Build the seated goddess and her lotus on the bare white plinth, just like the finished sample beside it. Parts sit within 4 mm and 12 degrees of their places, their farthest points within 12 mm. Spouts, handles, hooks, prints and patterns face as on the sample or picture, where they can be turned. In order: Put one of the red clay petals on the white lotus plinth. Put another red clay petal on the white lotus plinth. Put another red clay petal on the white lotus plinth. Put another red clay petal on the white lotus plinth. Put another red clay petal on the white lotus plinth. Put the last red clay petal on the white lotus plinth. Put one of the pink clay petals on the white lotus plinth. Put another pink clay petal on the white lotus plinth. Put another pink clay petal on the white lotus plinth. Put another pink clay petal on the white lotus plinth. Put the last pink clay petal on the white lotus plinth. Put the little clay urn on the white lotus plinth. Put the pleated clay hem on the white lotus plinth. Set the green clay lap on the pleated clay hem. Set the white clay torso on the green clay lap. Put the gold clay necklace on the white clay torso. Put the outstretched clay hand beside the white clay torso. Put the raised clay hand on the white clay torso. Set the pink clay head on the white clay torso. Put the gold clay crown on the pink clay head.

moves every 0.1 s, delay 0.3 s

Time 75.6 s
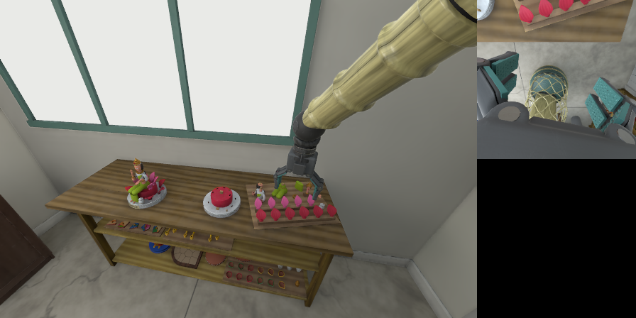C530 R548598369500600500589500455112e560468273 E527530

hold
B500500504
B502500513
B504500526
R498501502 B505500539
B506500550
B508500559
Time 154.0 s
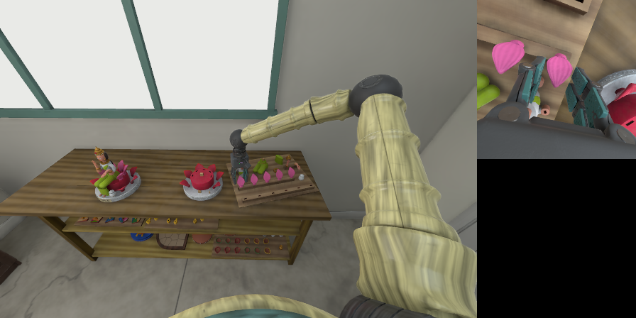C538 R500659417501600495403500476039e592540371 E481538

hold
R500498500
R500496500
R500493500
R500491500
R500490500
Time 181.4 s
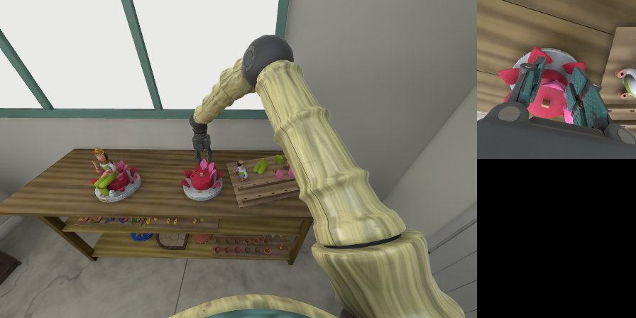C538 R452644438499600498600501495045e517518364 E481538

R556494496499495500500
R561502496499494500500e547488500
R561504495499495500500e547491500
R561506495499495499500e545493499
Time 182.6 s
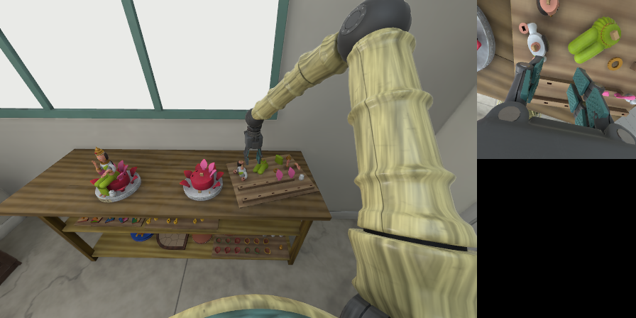C538 R520641434500600496599501515051e566505360 E481538

R541506497500497499500e527503494
R530506497499497499500
R520506498
R513505499500499499500
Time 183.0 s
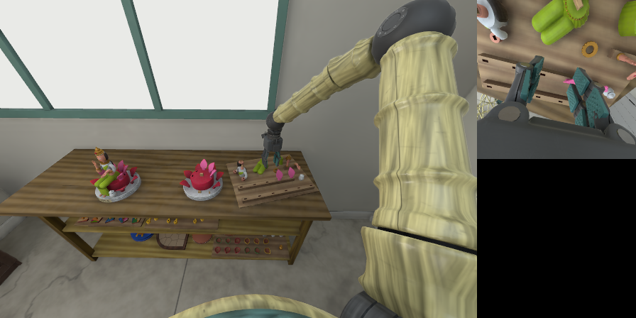C538 R543645432500600496598501522051e583506356 E481538

R508504499
R504502499
hold
hold
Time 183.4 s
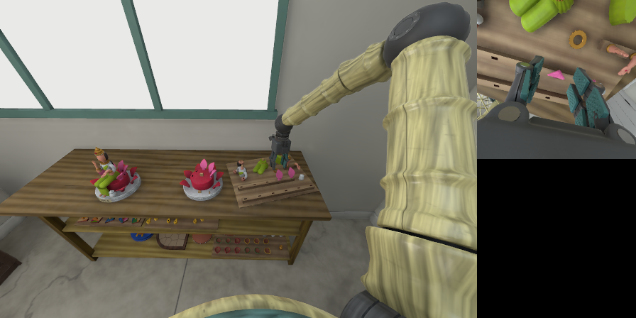C538 R552647432501600495597500524051e590508355 E481538

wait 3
R499499500
hold
hold
R499500499
hold
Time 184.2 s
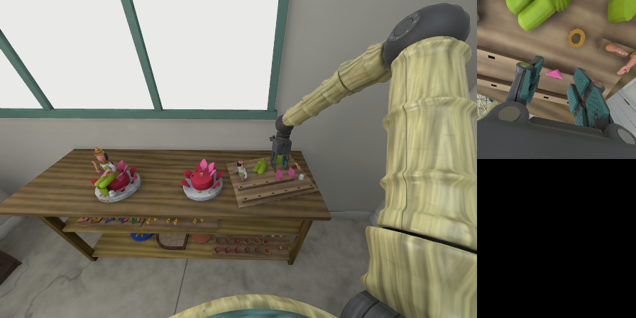C538 R552648432501600495597500524051e590508355 E481538

hold
R500507500
R500515500501500500500
R500521500
R500521500
R500517499
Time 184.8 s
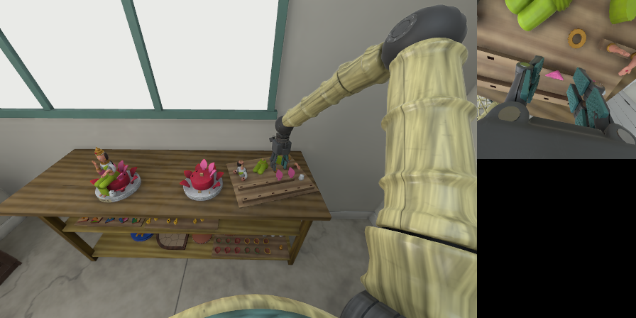C538 R553650432501600495597500524051e589509356 E481538

R499512499
R499506499
hold
hold
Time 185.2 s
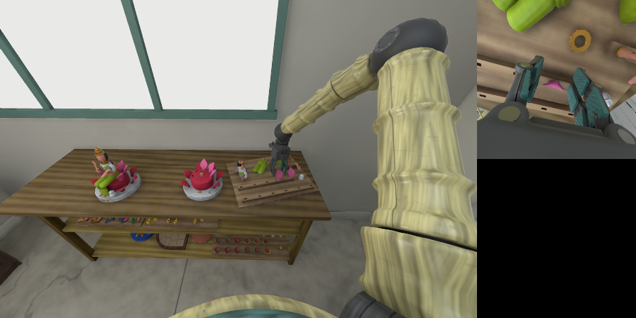C538 R553659432501600496597500524051e587513360 E481538

R500499500500500501476
Re506502499
hold
R499500499
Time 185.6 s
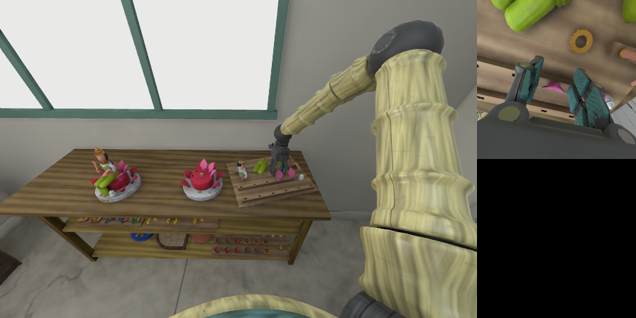C538 R553659432501600496597500524049e588514360 E481538

hold
hold
R500498499
R500496499500500500500
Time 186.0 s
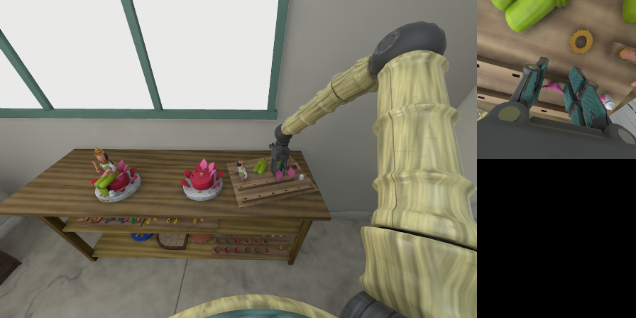C538 R553659432501600496597500524037e588514360 E481538

R499493499
R499492500
R499491500
R500490500
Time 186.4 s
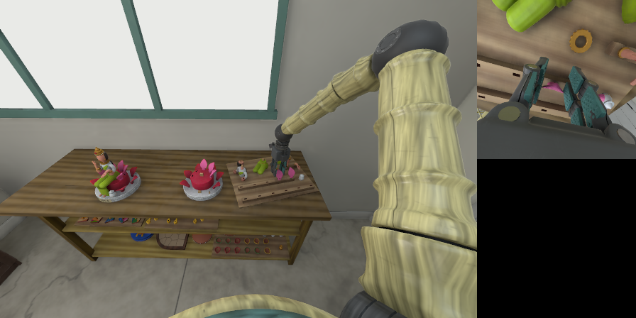C538 R553658431501600496597500524037e589514359 E481538

R500493500
hold
hold
hold
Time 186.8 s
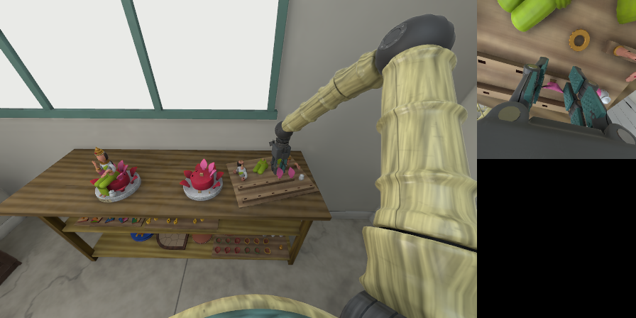C538 R553654432501600496597500524037e589511358 E481538

hold
R492490499500499500500
R482481500500498500500e494490495
R466478501500496499500e484489498
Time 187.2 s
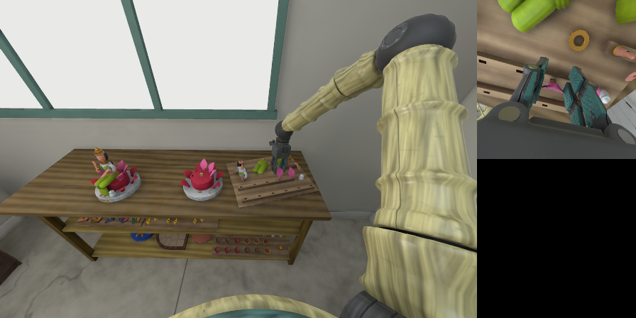C538 R553655432501600496597500524037e589511358 E481538

R452480501500494499500e474491502
R441482502500492500500e467492505
R437483502500492500500e465495506
R436483502501492501500
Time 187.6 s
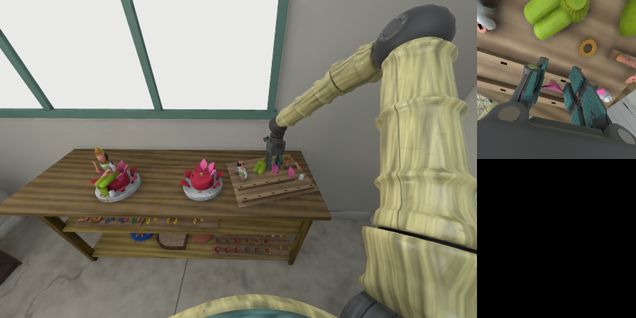C538 R542647432501600496596500529037e585508357 E481538

R436484501501492501500
R436483502500492501500
R436483502500492500500e463502505
R436483502500492500500e464504504
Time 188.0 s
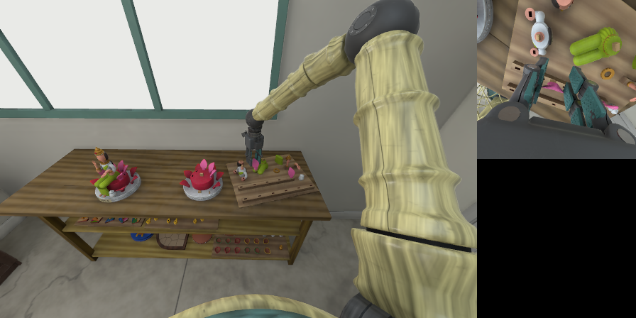C538 R515640432502600497592500540037e570506359 E481538

R436483502500492500500e462505504
R436483502501492501500
R436485502501492501500
R436492502500492501500
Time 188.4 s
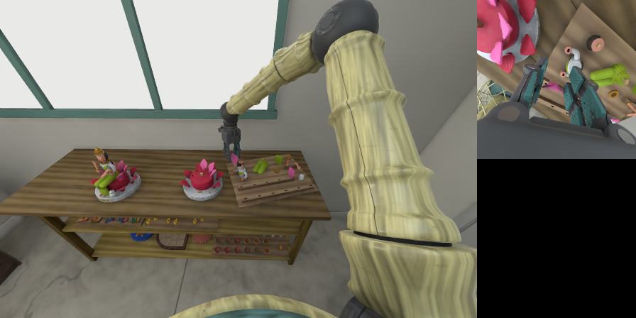C538 R487633433503600496586500551037e553506361 E481538

R437500502500492500500e458520506
R442510502501493500500
R450517502501494501500
R463519501500495501500
